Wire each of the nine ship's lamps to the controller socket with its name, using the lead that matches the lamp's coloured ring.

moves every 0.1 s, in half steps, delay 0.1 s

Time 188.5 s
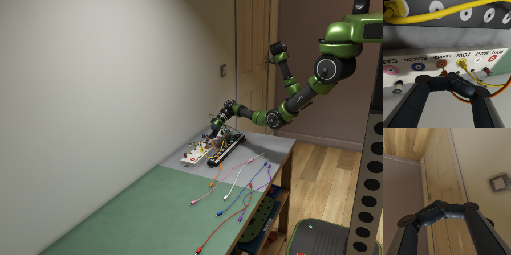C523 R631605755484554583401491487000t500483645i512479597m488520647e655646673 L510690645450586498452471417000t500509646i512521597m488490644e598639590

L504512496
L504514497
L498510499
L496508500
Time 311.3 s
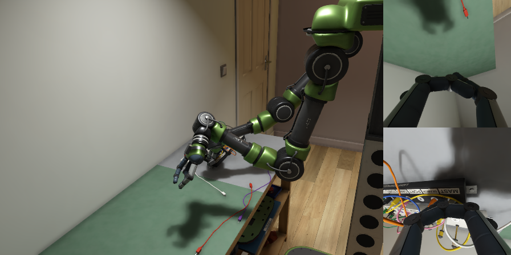C523 R517696607487587548436530429000t500483647i512478598m488522642e594621571 L479648473447577466532481407000t500518645i512521597m488480647e579643487

Rt500498500m500500504
Rt500500499m500496503
Rm500497503
hold
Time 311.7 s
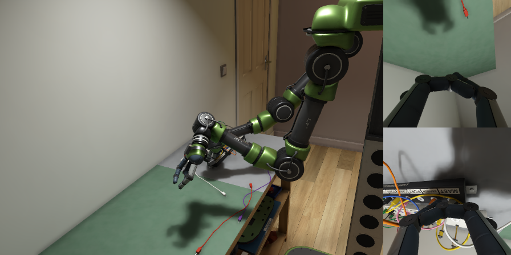C523 R517696607486587548436530429000t500483646i512478598m488521646e593621571 L479648473447577466532481407000t500518645i512521597m488480647e579643487

Rm500499501
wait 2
R507486490
R511472479
R517450466501500503500
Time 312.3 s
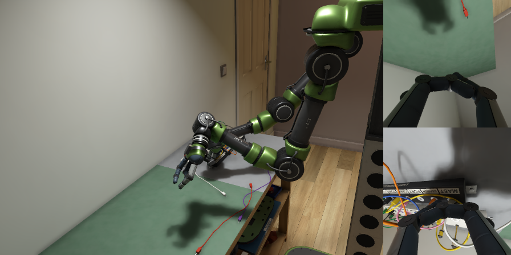C523 R517696606487587548436530429000t500483646i512478597m488520646e595622571 L479648473447577466532481407000t500518645i512521597m488480647e579643486

R519432462502502505500 L505498503499502497500
R517424466502500514500 L513496522497510487500
R515422474501498525500 L523496543494520477500
R516416481502494532500 L532496565490526466500
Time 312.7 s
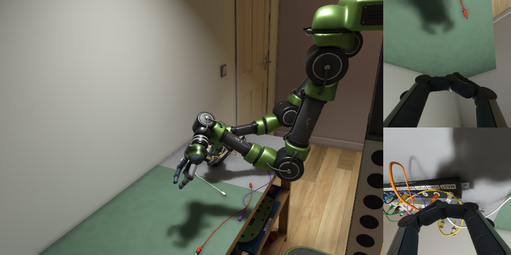C523 R519685600482586549435527429000t500482646i512478597m488520646e604629569 L479648475449579467529479406000t500518645i512521597m488480647e579643487

R520404487504492538500 L539496578487530462500
R531392509507492535500 L542496581487532462500
R542388532512496530500 L542496581489532463500
R550386552515500523500 L543496580488534465500
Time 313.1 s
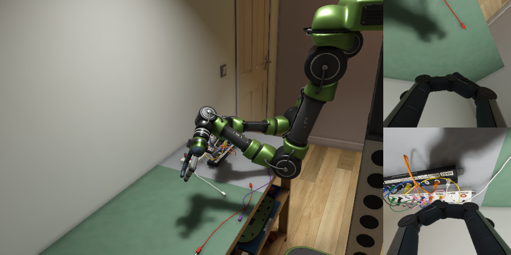C523 R522669599464579549434515427000t500482646i512478597m488520646e617637570 L486648487460586469507469405000t500518645i512521597m488480647e578642490

R555388563517506520500 L541498579487536467500
R557390569516508517500 L541500579485538468500
R560396572517512515500 L539498578486540470500
R566418582513516513500 L539498578485540472500
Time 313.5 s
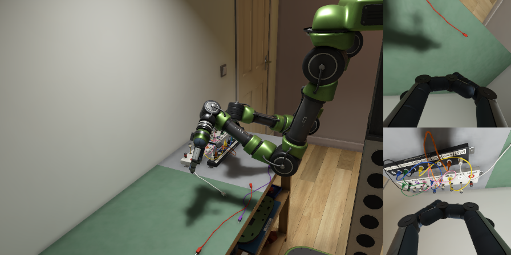C523 R530651609457570556431514429000t500482646i512478597m488520646e625640572 L492648500471591469482463409000t500518645i512521597m488480647e578642494

R576446594510522512500 L541498579485540472500
R583472602505528512500 L540498580485540472500
R587490608503532513500 L540500580486540470500
R589496609501534516500 L540510580486538470500
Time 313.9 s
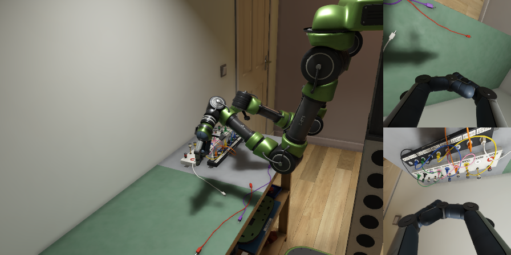C523 R542642624459565565422512439000t500482646i512478597m488520646e631642576 L499648513478592467456460420000t500518645i512521597m488480647e579642498

R589500609501534516500 L539524578487538469500
R589500609498536517500 L536546572487534464500
R587498608498536517500 L532562565488530461500
R587498608497538519500 L529574559487526458500
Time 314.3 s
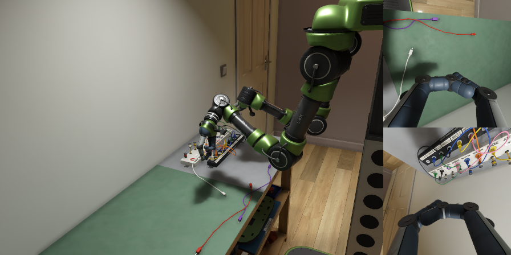C523 R556642643467562571411504455000t500482646i512478597m488520646e637643579 L505653526488592463433465434000t500518645i512521597m488480647e579641502

R587498608497538519500 L528580556488524456500
R587498608497538519500 L527580554488522456500
R587500608497538519500 L525578553487520455500
R587498608499536520500 L524574550484518456500
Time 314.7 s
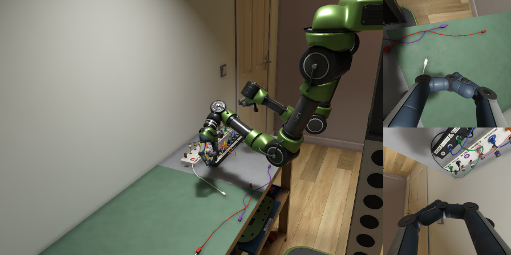C523 R571642661476560576403493475000t500482646i512478597m488520646e639643583 L509666535505590456418479447000t500518645i512521597m488480647e576639507

R589498609501532521500 L523570547484516456500
R589498609505526521500 L521566544481514457500
R588500606508524520500 L520564541481514457500
R584500600508522520500 L520564532483520458500
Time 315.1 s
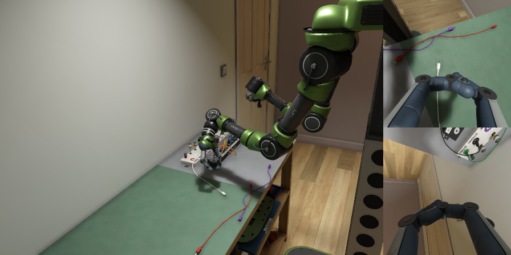C523 R585642680483557580402482492000t500482646i512478597m488520646e641643587 L513678543523581445410496456000t500518645i512521597m488480647e571634516

R574500589508520520500 L519564521487526460500
R552498562506514514500 L514558507490528462500
L511552496490530462500
L507544490490530462500
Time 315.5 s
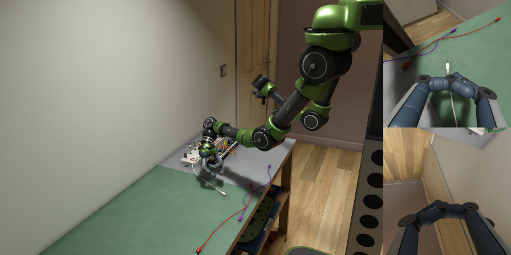C523 R596642694486553584404472501000t500482646i512478597m488520646e642643590 L516688547532569435406514468000t500518645i512521597m488480647e567629522

L505536489492530462500
L504522491496520473500
L503510495498512486500
hold
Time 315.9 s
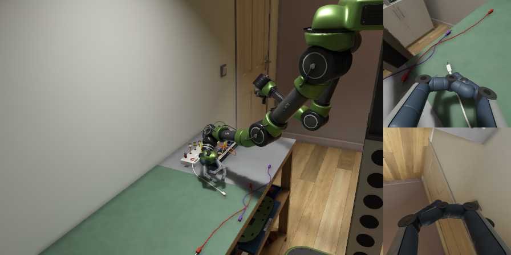C523 R596642694486552584404472502000t500482646i512478597m488520646e642643590 L517693545534559427407531481000t500518645i512521597m488480647e565627525

hold
hold
hold
hold
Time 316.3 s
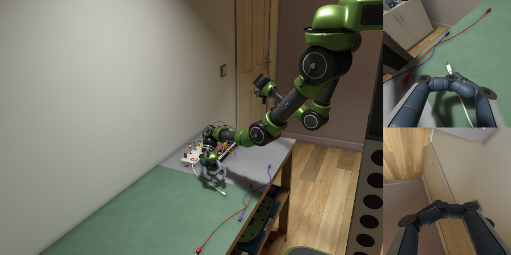C523 R596642694486552584404472502000t500482646i512478597m488520646e642643590 L517694545534559426407532483000t500518645i512521597m488480647e565627525

hold
R500498496 L500498496
hold
hold
R500498496
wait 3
L509510473
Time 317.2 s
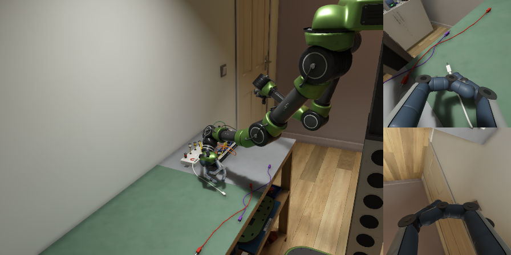C523 R596642694486552584404472502000t500482646i512478597m488520646e642643590 L517693545534559426407532483000t500518645i512521597m488480647e565627525

L516522450500502500500
L521536441
R502496496 L518540451500502500500
L513538466500504500500
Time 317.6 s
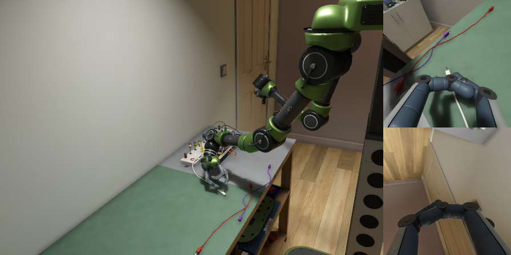C523 R596642694486552584404472502000t500482646i512478597m488520646e642643590 L519698538533558426407532483000t500518645i512521597m488480647e569632518

L507534481
L504528491
L502522496
L501514498
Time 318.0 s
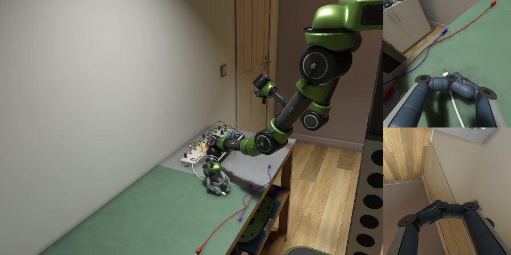C523 R596642694486552584404472502000t500482646i512478597m488520646e642643590 L520703535532558425406532485000t500517645i512521597m488480647e569632517

hold
Lt500502501
Lt500504502
Lt500506503
Lt500508503
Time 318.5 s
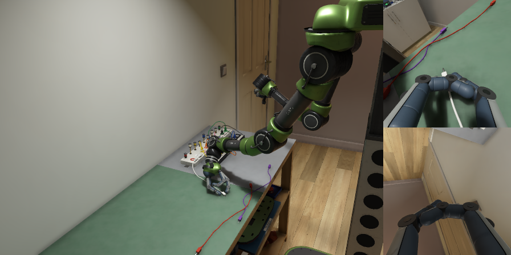C523 R596642694486552584404472502000t500482646i512478597m488520646e642643590 L520703535532558425406531485000t500515645i512521597m488480647e569632518

Lt500504501m500515496
Lt500486497m500517494
Lt500482495m500517493
Lt500484496m500514494
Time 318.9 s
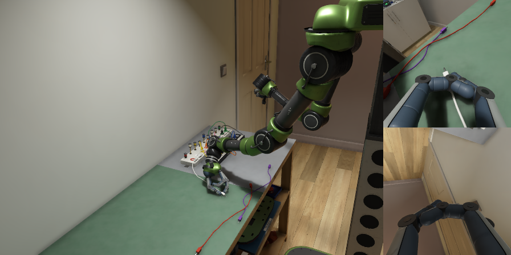C523 R596642694486552584404472502000t500482646i512478597m488520646e642643590 L520704535532558425406531485000t500510645i512521597m488490644e569632518

Lt500486495m500516492
Lt500486495m500517492
Lt500486495
hold
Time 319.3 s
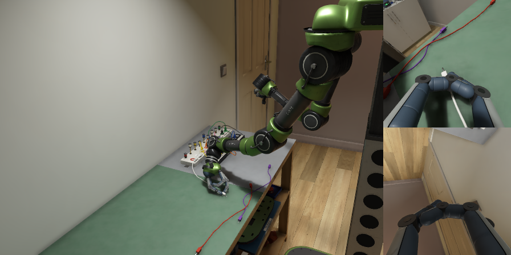C523 R596642694486552584404472502000t500482646i512478597m488520646e642643590 L520704535532558425406532485000t500509646i512521597m488489644e569632518

Lt500486494
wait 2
L504486497
L503466499502500501500
L499438506509502504500
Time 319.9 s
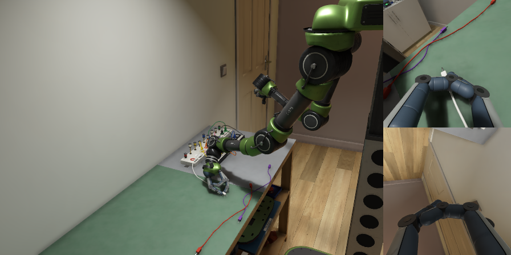C523 R596642694486552584404472502000t500482646i512478597m488520646e642643590 L520702535532559425406532485000t500508646i512521597m488488644e570633517

L495418520519502507500
L490404538528504512500
L485396557535506515500
L481390569540506518500
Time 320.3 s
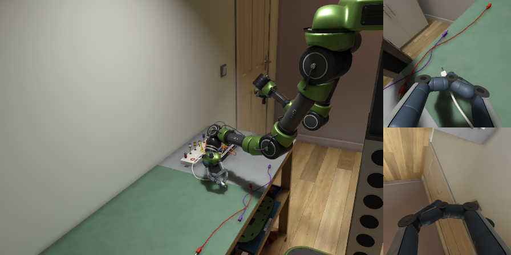C523 R596642694486552584404472502000t500482646i512478597m488520646e642643590 L518688541527570434404528491000t500508646i512521597m488488644e574636513

L479390574543506517500
L479390574543506517500
L478394576543506517500
L475412586545506518500
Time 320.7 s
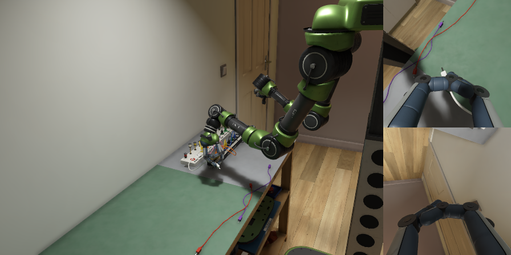C523 R596642694486552584404472502000t500482646i512478597m488520646e642643590 L514671554517586452402519500000t500508646i512521597m488488644e574636514

L470434597545506518500
L465460610545506518500
L463480618545506518500
L462492622545506518500
